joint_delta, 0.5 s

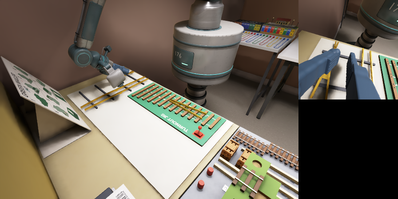R joints 9 70 82 -14 81 -9, 432 -124 742, -81 -11 -58, -15 99 2, 20. Torso joints 172. Base. Camera 744 575 1126, -43 -67 -60, -83 56 -2

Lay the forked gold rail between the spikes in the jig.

R499526473421517461500 B500500500
